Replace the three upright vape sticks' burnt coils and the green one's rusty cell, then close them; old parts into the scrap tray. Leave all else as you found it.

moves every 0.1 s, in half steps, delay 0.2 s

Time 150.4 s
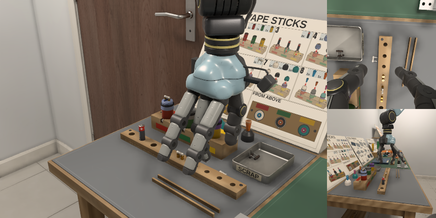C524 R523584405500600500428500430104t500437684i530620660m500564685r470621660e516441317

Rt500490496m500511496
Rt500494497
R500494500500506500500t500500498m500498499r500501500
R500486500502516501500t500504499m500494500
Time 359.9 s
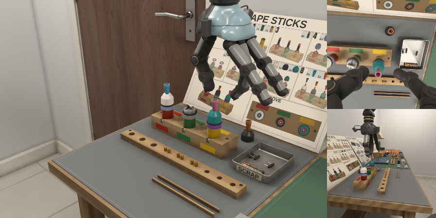C524 R530568438500600500582500442046t500464676i530625657m500534678r470624657e465425379

R520500510500408500500
R518500509500408500500
R518498509500408500500
R519498507499410502500
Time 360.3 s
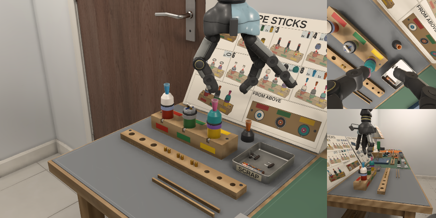C524 R534568440501600500600499510045t500465676i530623658m500533678r470624657e473426375

R520498510499410502500
R520500510500408500500
R518502509500408500500
R518504509500408500500
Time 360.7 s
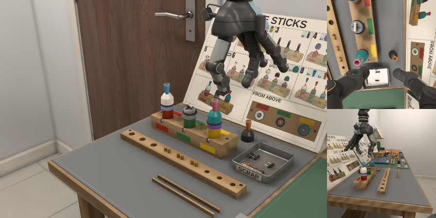C524 R538568442500600499570500572045t500465676i530623658m500533678r470624657e482429371

R521506508500408500500e549518474
R521508508502408501500e551522475
R521514508502410501500t500501500m500499500e546524481
R517520511500408500500e546528486
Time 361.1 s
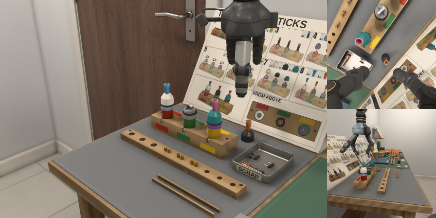C524 R542569444500600500506500600045t500465676i530623658m500533678r470624657e492433366

R517532511500414500500
R515558506500430500500
R511574504500450500500
R505566504501476498500
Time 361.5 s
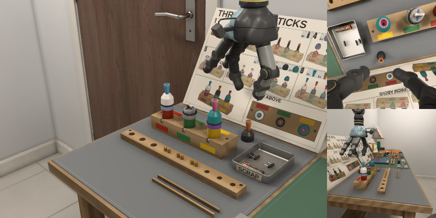C524 R546575446500600500443500582044t500465676i530623658m500532678r470624657e502440364

R500546500
R498522499
hold
hold
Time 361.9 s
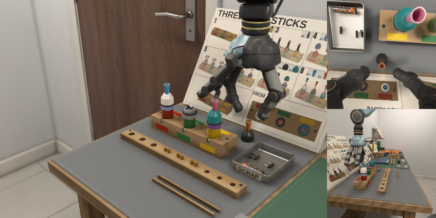C524 R547588446500600500430500571043t500465676i530623658m500532678r470624657e506446367

hold
R498516499t500502500m500498500
R498536499i500501499m500495499r500499501
R498550499t500501500m500498500r500501500
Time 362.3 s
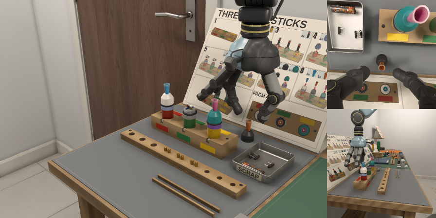C524 R547588447501600500430500572043t500466676i530623658m500532678r470624657e507447367

R498552499t500502500m500497499r500500501
R498542499t500501500i500503498m500501500r500500499
R498530499r500499500
R500514500i500502498r500501499
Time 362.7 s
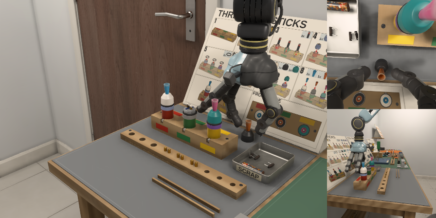C524 R547598446500600500430500572038t500467676i530622659m500529678r470624657e509452370

hold
hold
hold
R500500500t500503500m500497500
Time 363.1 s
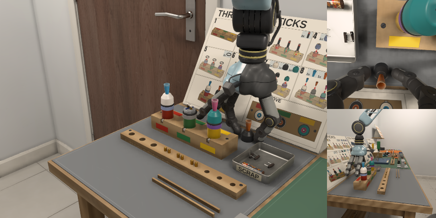C524 R547601447501600500430500572039t500468676i530625656m500530678r470625657e510453371

Rt500505500m500496500
Rm500496500
R500500500501500503500t500505500m500496500
Rt500504500m500496500
R500498500500500500500t500501500m500498500
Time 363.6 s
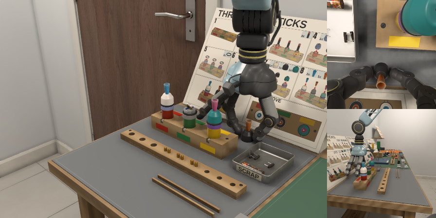C524 R547601447500600500430500572030t500472676i530625657m500526678r470625657e510453371

R497486501t500503499i500496503m500493498r500496503
R496470500t500506498i500493506m500488496r500493506
R487446499500504500500t500508498i500493506m500488496r500492506
R474428501500508500500t500509497i500492506m500487496r500492506
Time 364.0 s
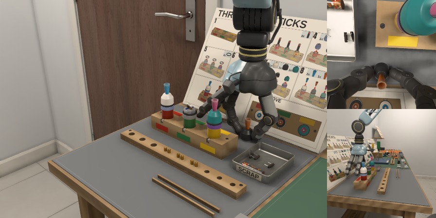C524 R546598447500600500430500572027t500474676i530622659m500524678r470621659e509451370

R452424503500512500500i500492506m500488496r500492506
R435430503499516502500i500492506r500492505
R426434503499520502500i500492505r500492505
R426436503499522502500i500492505r500492505
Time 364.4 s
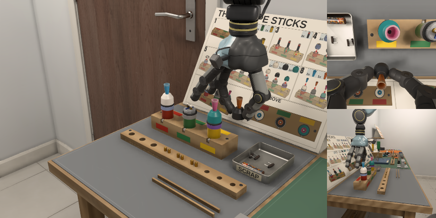C524 R537583447500600501437500577026t500474675i530612667m500523677r470612667e500439367

R423436505499522502500i500492505r500493504
R423444505497520501500i500492505r500493504
R428478502497518501500i500493504r500493504
R439518502499516502500
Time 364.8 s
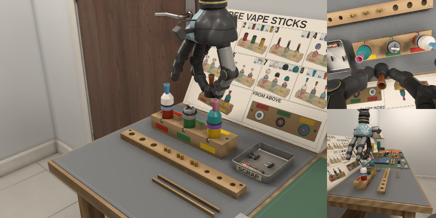C524 R520569448500600500450500587026t500474675i530603673m500523677r470603672e486428365

R465538502499510502500r500494503
R489538502
R498524499i500498501
hold
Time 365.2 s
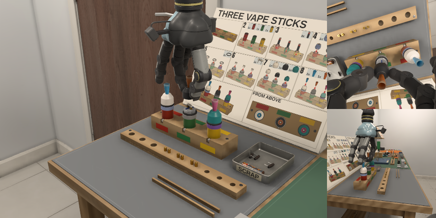C524 R512575448500600500457500590026t500474675i530599675m500523677r470596675e483428369

R500500500
hold
hold
hold
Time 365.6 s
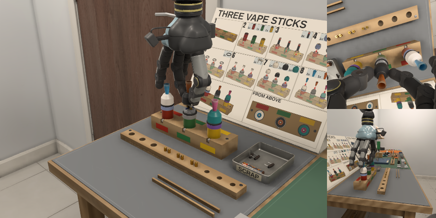C524 R512576448500600500457500590026t500474675i530597676m500523677r470595676e484429369

R502514501
R504528501
R502526501
R500516500
